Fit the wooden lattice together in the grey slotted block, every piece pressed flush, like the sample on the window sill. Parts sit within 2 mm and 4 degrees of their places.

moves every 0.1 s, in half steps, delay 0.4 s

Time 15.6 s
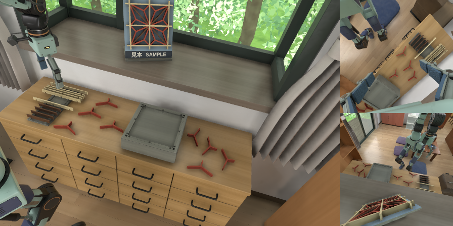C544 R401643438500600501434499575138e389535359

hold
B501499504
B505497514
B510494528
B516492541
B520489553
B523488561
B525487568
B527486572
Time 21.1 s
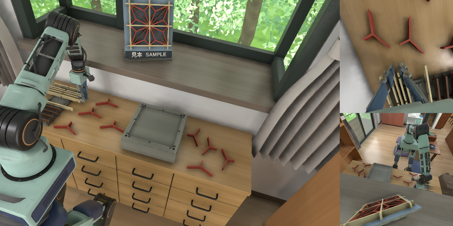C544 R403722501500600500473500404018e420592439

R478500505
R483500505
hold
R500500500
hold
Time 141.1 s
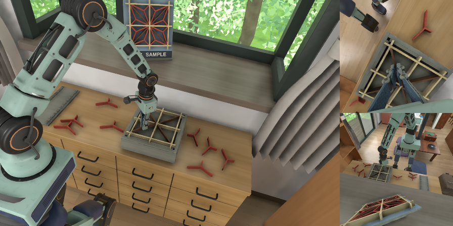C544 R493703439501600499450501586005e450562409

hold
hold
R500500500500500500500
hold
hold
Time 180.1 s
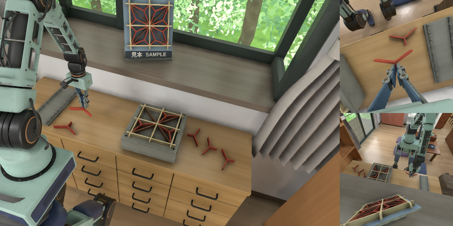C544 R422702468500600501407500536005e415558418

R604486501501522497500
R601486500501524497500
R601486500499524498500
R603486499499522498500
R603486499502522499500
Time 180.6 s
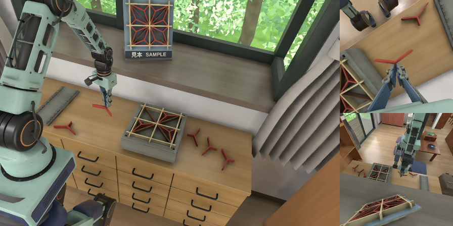C544 R451697468502600501417501556005e428559416

R601484500502522499500
R601484500501522497500
R606486500499524498500
R604486501499524498500
R600490500501522497500
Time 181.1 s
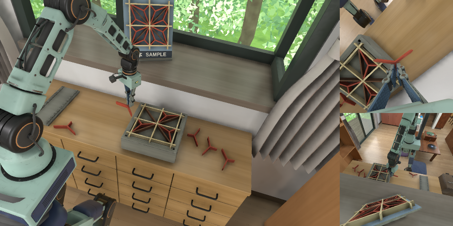C544 R479693468502600501431501572005e440563416

R584512500501518497500
R563536500502514499500
R533542502
R511530500
R500516500
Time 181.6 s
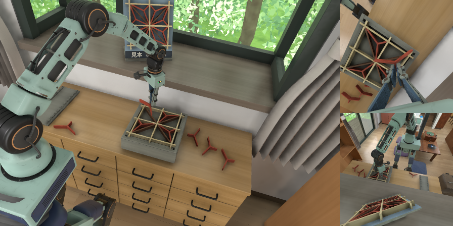C544 R506692469503600500447502585005e452573417

hold
hold
hold
hold
hold
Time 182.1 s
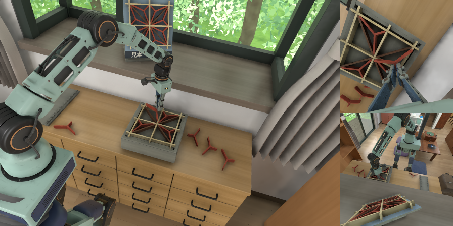C544 R510699469503600500450501587005e456578418

hold
R500502500
R498504501
R498506501501500497500
R499508498
R497508499501498497500
R495504504
R496500506502498499500
R498500501506498498500
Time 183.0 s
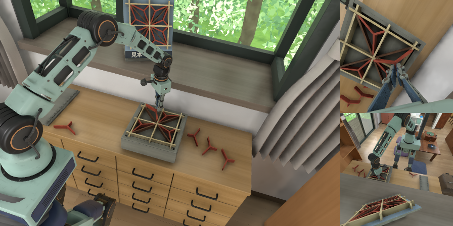C544 R510700469505600501450502587005e455578419

R498502496506500500500
R498502496
R501504497502502504500
R502504499499500507500
R504506500495500509500
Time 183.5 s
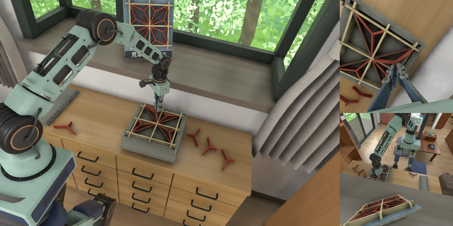C544 R509700469506600504449499586005e455576418

R503508503494500507500
R503510501497502503500
R502508499
hold
R500502500
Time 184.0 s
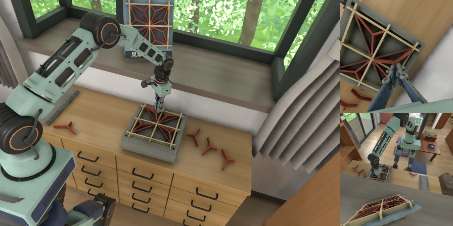C544 R510702469500600502449499586005e458580418

hold
hold
hold
R500500500500500500510
R500500500500500500508
hold
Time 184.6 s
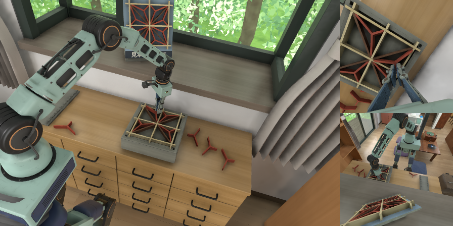C544 R510703469500600501450499587005e458581418

hold
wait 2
R500492500
R497486499
R481490490
R468500481
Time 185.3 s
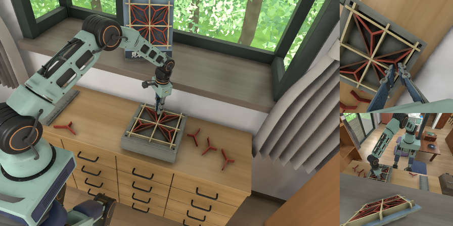C544 R510703469500600502450499587014e458581419

R475508486
R492512497
R500512500
R500506500
hold
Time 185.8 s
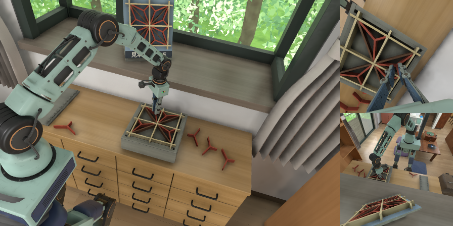C544 R505702466500600502450499587014e456577417

R500506500
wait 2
R499484498
R498464496
R497456486
R494464479
R496480484
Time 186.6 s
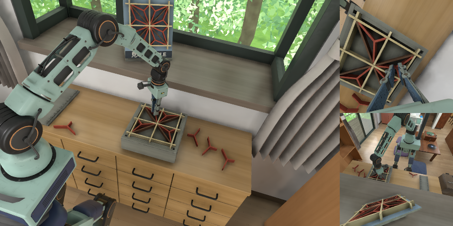C544 R505703466500600501450499587014e456576417

hold
R500500500498498501500
hold
hold
hold
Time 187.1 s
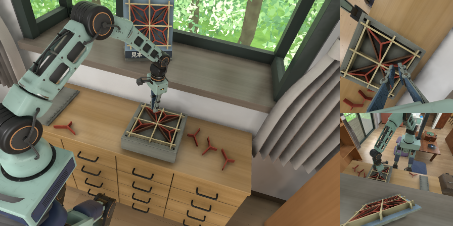C544 R504694463500600502450499587014e453570414

B500498500
B500495500
B500491500
B500487500
B500483500
B500480500
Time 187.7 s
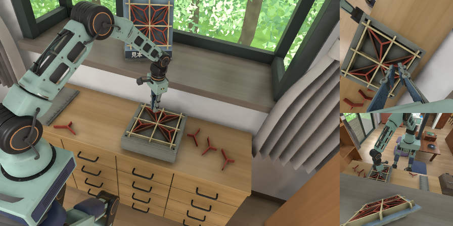C544 R505695463500600501449499586014e454570414

B501477500
B501474500
B500472500
B500469500
B500467500
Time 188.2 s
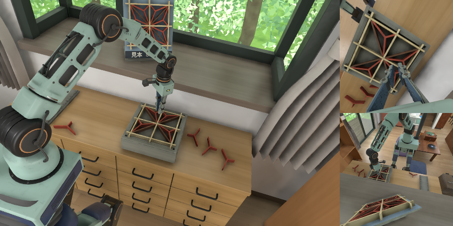C544 R513695461500600501449499586014e464570411

B501465499
B501464499
B500463500
B500462500
B500461500
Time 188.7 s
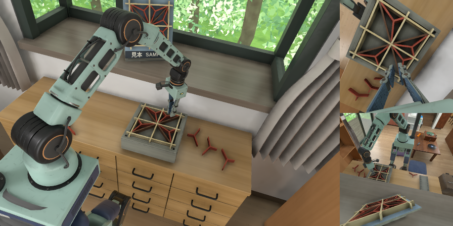C544 R529695456500600501449499586014e480570407

B501462500
B501462500
B501463500
B500464500
R500500500 B500465500
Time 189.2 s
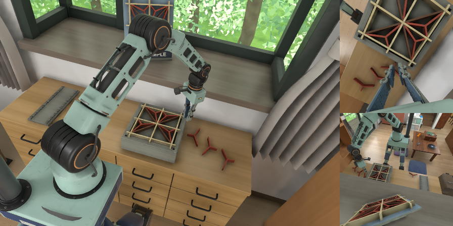C544 R549695451500600501450499586014e501570401

B500467500
B501470500
B501472500
B500474500
B500477499
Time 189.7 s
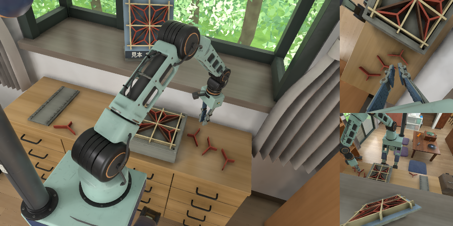C544 R569695446500600501450499586014e519571396

B500481499
B500485500
B500488500
B500492500
B500496500
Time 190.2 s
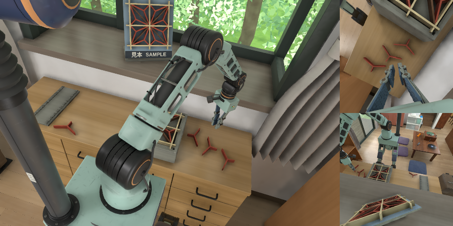C544 R582695442500600501450499586014e532571393

hold
hold
R488504507500494500504
R473506518500486500500
R457510526500476500500
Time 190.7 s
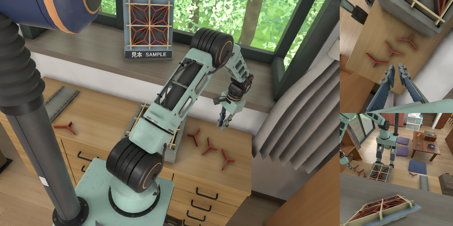C544 R587695441500600501450499586014e536571392

R445514533500470500500
R436518539498466501500
R435524542498466501500
R437538541500468500500
R446554533500472500500
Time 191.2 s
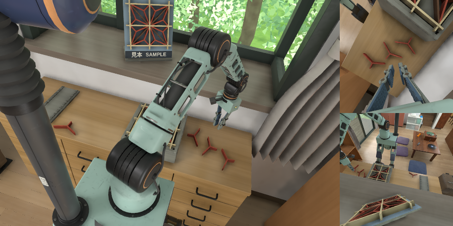C544 R580696445500600501439499579018e533571394

R463566521500480500500
R479568513500488500500
R492556506
R499536503
R500516500
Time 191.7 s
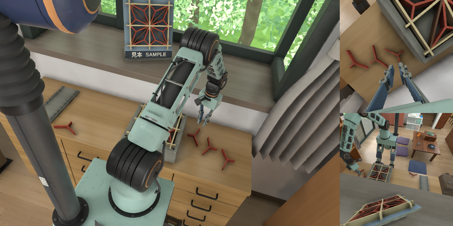C544 R563707455500600500419500558018e529577401

R500504500
hold
hold
R502512495502500499500
R503526490
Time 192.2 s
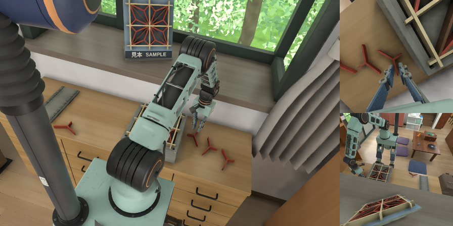C544 R562718456500600500417500555018e530583404

R500532489
R500528494499502498500
R501520497
R500514500
hold
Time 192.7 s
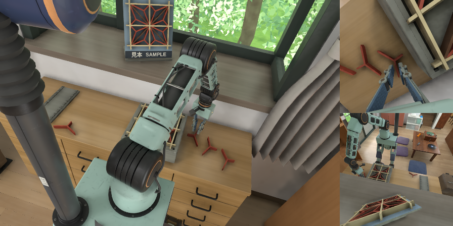C544 R562722454500600500417500555018e531585405

R500502500
R500500500500500500482
hold
hold
hold
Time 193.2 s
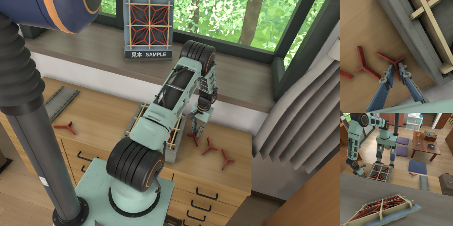C544 R562725454501600500417501556018e531587406

hold
hold
hold
hold
R500478500
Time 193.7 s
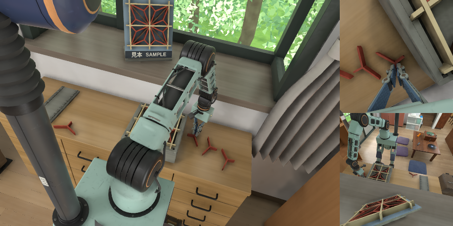C544 R562725454501600500417501556005e531587406

R500452500
R500424500
R499408498
R499394498
R495392498500498500500
R479396491501492502500
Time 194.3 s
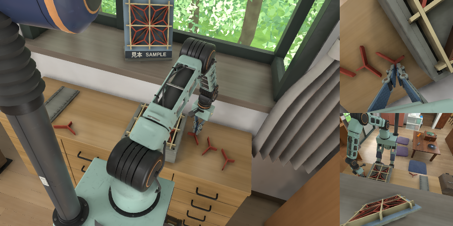C544 R562718454501600501417500556005e529581403

R460410482499484503500
R436438475499474503500
R413470467499466503500
R407496462498462501500
R407508462499462503500
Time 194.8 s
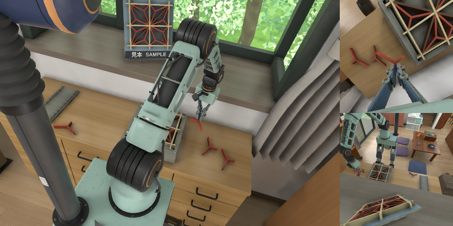C544 R559690452501600502415500553005e523562392

R405514463499462503500
R408514464501462502500
R407514462501462502500
R409516464502464504500
R423534471499470503500
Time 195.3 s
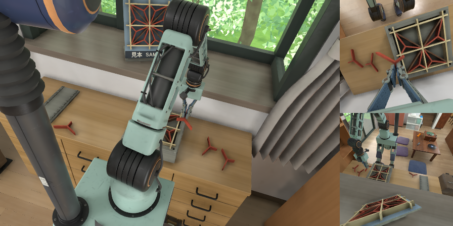C544 R535685442499600501402499522005e513551384

R443550478499478503500
R468548489501488502500
R490534496
R500518500
hold
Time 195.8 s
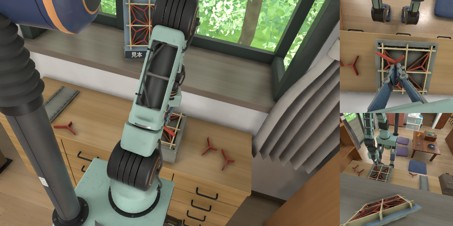C544 R512692433498600501401498490005e508549384

hold
hold
hold
hold
R502502504
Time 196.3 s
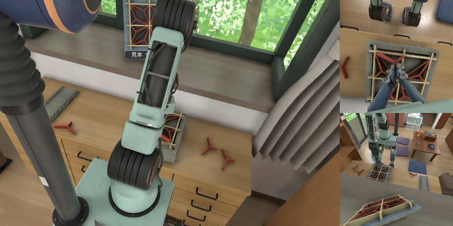C544 R510698432497600502401497487005e508552387

R502504510498502501500
R501504508
R501506502501500502500
R502508499
R502510499499500503500
R502506499499498503500
R503502497
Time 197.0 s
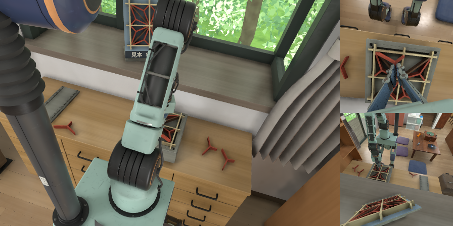C544 R510699433496600502401496487005e509553388

R503500497496498502500
R502502499492498501500
R502504504494500500500
R500502504497502499500
R499502503503502497500
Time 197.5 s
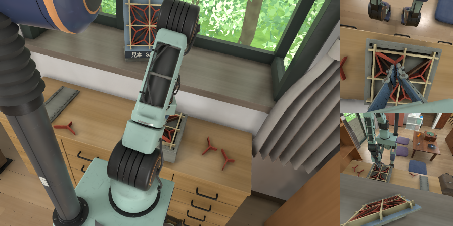C544 R511701433494600500401495486005e511554389

R498504501503500492500
R497506499503500492500
R497506499504500494500
R497506499503500497500
R499506498501500497500
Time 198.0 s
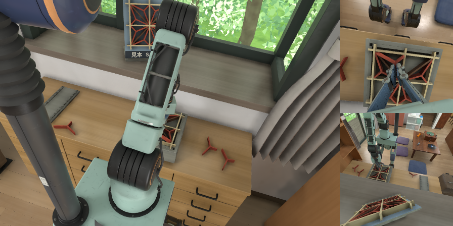C544 R511701433496600499401496487005e510555390

R499506498
hold
hold
R500500500500500500510
R500500500500500500508
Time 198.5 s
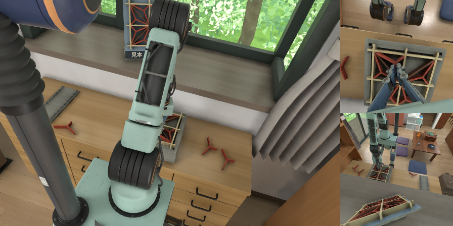C544 R510703433500600501401500487005e506555391

hold
hold
hold
hold
R500494500
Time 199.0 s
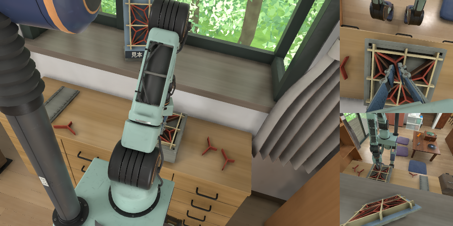C544 R510703433500600501401500487014e506555391

R500488496
R502490480
R505496465
R505506474501500502500
R503512490
R500512500
R500506500
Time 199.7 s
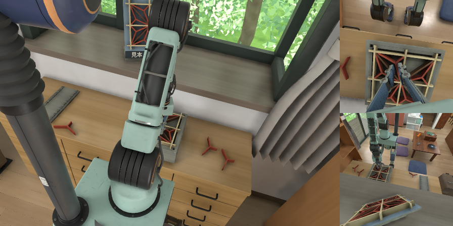C544 R511701430500600501401500487014e506553388

R500506500
hold
hold
R502484499500500500504
R509462501
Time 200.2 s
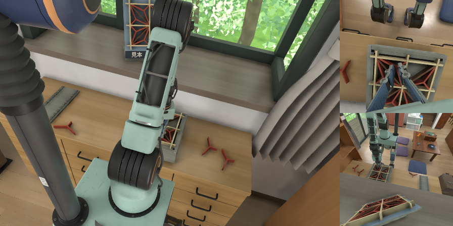C544 R511703428500600501401500487014e507553389

R535448505
R567452510498502501500
R591478512498504501500
R601504515500504500500
R606516515500504500500
R608516516500506500500
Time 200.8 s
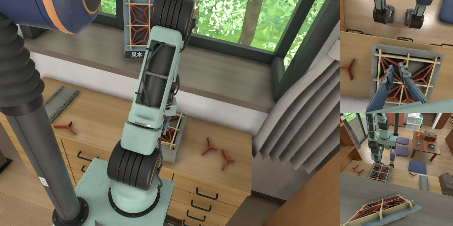C544 R516695429500600501401500487018e510549382

R606516515
R606518515499504498500
R606518515501506497500
R606520515
R599532514502504499500
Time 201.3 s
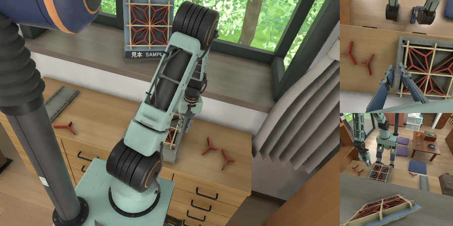C544 R545696433499600500400499491018e526557384

R583550513500504500500
R560568510
R532572504501502497500
R513560501
R503540501
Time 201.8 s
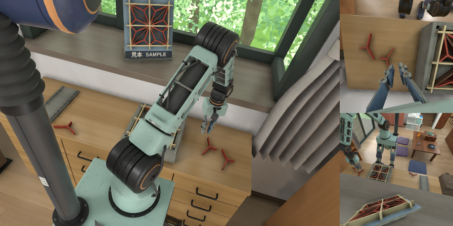C544 R573703438499600500400499495018e541571388

R498518501
hold
hold
R499512498
R498522494502500499500
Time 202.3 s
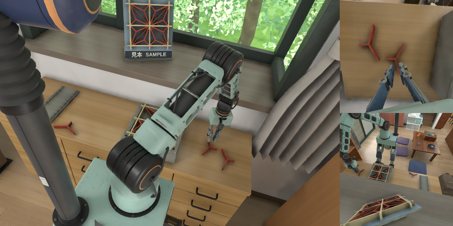C544 R579718438500600500400500497018e546581392

R498528494
R498524496
R500518500
R501510502
hold
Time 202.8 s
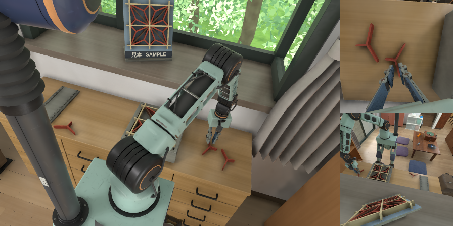C544 R579722438500600501400500497017e547583392

R500502500
R500500500500500500482
hold
R500500500
hold
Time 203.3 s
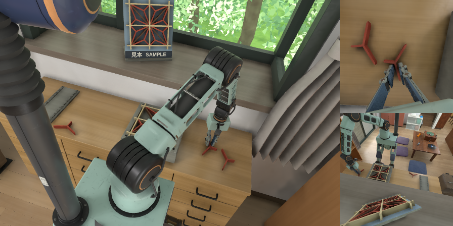C544 R579725438500600501400500496017e547585393

hold
hold
hold
hold
R499480498
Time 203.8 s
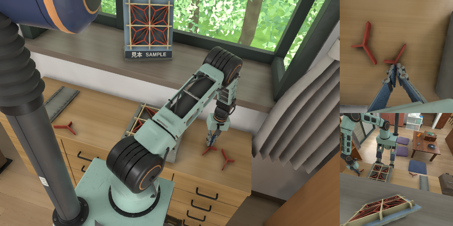C544 R579725438500600501400500496005e547585393

R499456498
R497428499500502500500
R491412499
R472408501498506501500
R450412499498512501500
R426434498498518501500
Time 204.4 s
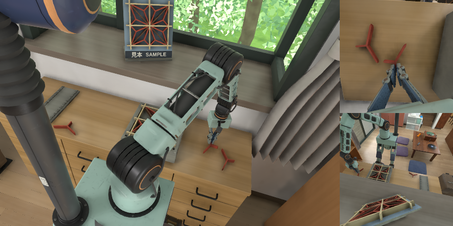C544 R579716437501600501400501497005e545578390

R409454500498522501500
R399472500496524502500
R396482499496526502500
R394484500498526501500
R397484501498526501500
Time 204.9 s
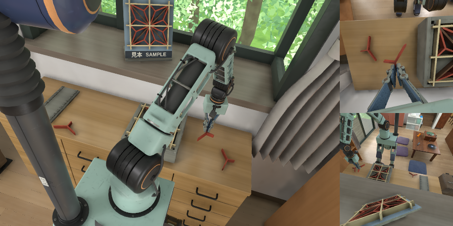C544 R563696437501600501401501510005e531560386

R396484499499526503500
R394484500498526501500
R396482499498526501500
R394484500496526502500
R396490499496526502500
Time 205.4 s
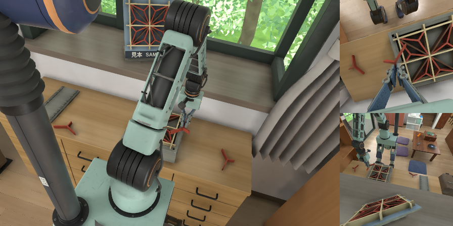C544 R534691437500600499406500534005e513552385

R400502500498524501500
R424528499500518500500
R450552499501512502500
R478552500499506503500
R494534500
